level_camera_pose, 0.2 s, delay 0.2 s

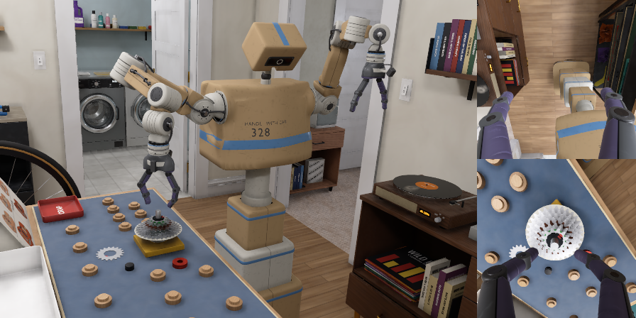R -209 523 1216, 0 100 -1, 97 0 -26, 53, tips 0 -35 146, 0 34 147. L 453 266 1495, 0 100 0, -87 0 -50, 126, tips 0 75 146, 0 -74 147. Base. Camera 1540, 1 30 95, 100 -5 0
R448631554500600499597500474053t500500500i500500500 L613567624500600500413500450126t500500500i500500500 B500500500

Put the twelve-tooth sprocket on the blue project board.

R447632554500600500596500472054t500499500i500501500
